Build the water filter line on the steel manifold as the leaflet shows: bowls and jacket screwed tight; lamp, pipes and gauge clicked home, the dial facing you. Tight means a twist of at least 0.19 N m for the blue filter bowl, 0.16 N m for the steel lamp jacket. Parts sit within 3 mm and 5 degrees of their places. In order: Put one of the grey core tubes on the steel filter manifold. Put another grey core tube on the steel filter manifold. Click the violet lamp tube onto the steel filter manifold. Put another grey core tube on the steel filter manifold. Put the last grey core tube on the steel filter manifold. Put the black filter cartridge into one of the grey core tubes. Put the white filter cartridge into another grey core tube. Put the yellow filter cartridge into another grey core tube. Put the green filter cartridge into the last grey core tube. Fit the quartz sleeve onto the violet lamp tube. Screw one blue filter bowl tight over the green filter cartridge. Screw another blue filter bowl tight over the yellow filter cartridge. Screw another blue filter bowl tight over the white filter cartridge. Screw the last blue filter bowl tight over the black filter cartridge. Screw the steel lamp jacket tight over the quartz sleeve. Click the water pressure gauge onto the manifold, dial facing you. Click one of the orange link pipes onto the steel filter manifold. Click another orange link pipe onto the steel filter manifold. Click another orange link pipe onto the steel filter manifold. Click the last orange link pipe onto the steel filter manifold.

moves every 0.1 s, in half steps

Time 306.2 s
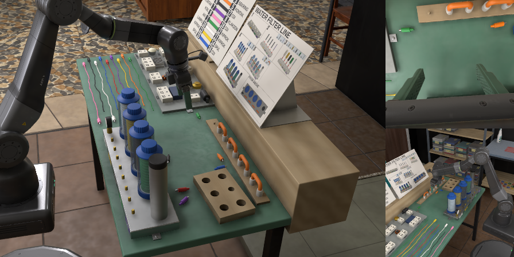C534 R500699590516599505531500405086e412600551

R595544503
R592542503499500501500
R588540501499500501500
R578536502
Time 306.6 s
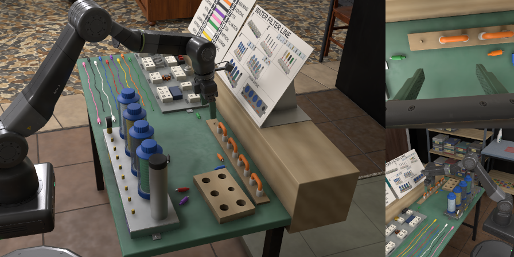C534 R521708591514599504531500405086e430614557

R566534502500500500500
R551530500
R537528499
R521524500
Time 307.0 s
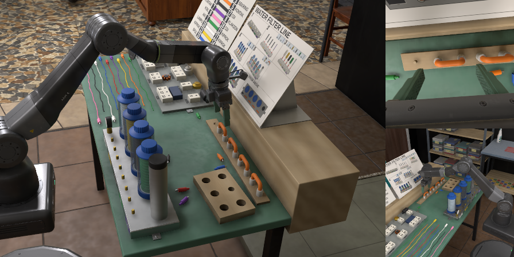C534 R531715591513599504531500405086e440625560

R510520499
R503510500
hold
hold
hold
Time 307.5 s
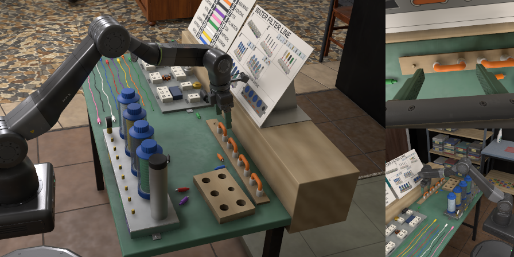C534 R532718591514599504531500405086e441627561

hold
hold
R497498497
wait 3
R497508500501500501500
R497522500
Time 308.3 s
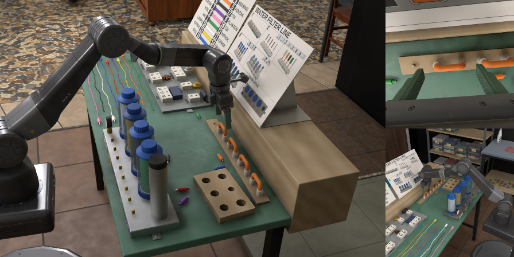C534 R532718591513599504531500405086e442628561

R497538500
R497546500500502500500
R500542500
R499534499
